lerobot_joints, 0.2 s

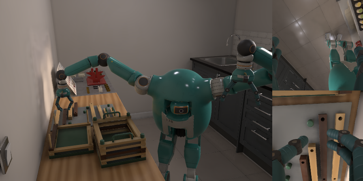R joints 69 130 -92 70 136 -69 6, 205 -761 936, 1 0 -100, 54 -84 1, 32, tips 0 -25 145, 12 24 147, -12 24 147. L joints 140 92 -77 103 -58 115 -41, 399 313 1169, 0 0 -100, 0 -100 0, 126, tips 0 75 145, 12 -74 147, -12 -74 147. Torso joints 410. Base. Camera 1504 189 1552, -90 -30 -31, -31 95 -2
{"right_j1.pos": 69.1, "right_j2.pos": 129.9, "right_j3.pos": -92.0, "right_j4.pos": 70.4, "right_j5.pos": 135.7, "right_j6.pos": -69.4, "right_j7.pos": 6.3, "right_grip.pos": 26, "right_thumb_x.pos": 0.0, "right_thumb_y.pos": -25.2, "right_thumb_z.pos": 145.3, "right_index_x.pos": 11.5, "right_index_y.pos": 24.1, "right_index_z.pos": 146.6, "right_middle_x.pos": -11.5, "right_middle_y.pos": 24.3, "right_middle_z.pos": 147.1, "left_j1.pos": 140.0, "left_j2.pos": 91.8, "left_j3.pos": -76.6, "left_j4.pos": 102.8, "left_j5.pos": -57.9, "left_j6.pos": 115.2, "left_j7.pos": -41.0, "left_grip.pos": 100, "left_thumb_x.pos": 0.0, "left_thumb_y.pos": 75.1, "left_thumb_z.pos": 145.4, "left_index_x.pos": 11.5, "left_index_y.pos": -74.1, "left_index_z.pos": 146.5, "left_middle_x.pos": -11.5, "left_middle_y.pos": -74.1, "left_middle_z.pos": 146.5, "t1.pos": 410.2, "forward.pos": 0.0, "left.pos": 0.0, "turn_left.pos": 0.0}

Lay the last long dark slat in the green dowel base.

{"right_j1.pos": 71.2, "right_j2.pos": 127.3, "right_j3.pos": -100.0, "right_j4.pos": 61.8, "right_j5.pos": 140.5, "right_j6.pos": -69.9, "right_j7.pos": -2.5, "right_grip.pos": 26, "right_thumb_x.pos": 0.0, "right_thumb_y.pos": -24.9, "right_thumb_z.pos": 145.3, "right_index_x.pos": 11.5, "right_index_y.pos": 24.2, "right_index_z.pos": 146.5, "right_middle_x.pos": -11.5, "right_middle_y.pos": 24.4, "right_middle_z.pos": 147.0, "left_j1.pos": 140.0, "left_j2.pos": 91.8, "left_j3.pos": -76.6, "left_j4.pos": 102.8, "left_j5.pos": -57.9, "left_j6.pos": 115.2, "left_j7.pos": -41.0, "left_grip.pos": 100, "left_thumb_x.pos": 0.0, "left_thumb_y.pos": 75.1, "left_thumb_z.pos": 145.4, "left_index_x.pos": 11.5, "left_index_y.pos": -74.1, "left_index_z.pos": 146.5, "left_middle_x.pos": -11.5, "left_middle_y.pos": -74.1, "left_middle_z.pos": 146.5, "t1.pos": 410.2, "forward.pos": 0.0, "left.pos": 0.0, "turn_left.pos": 0.0}
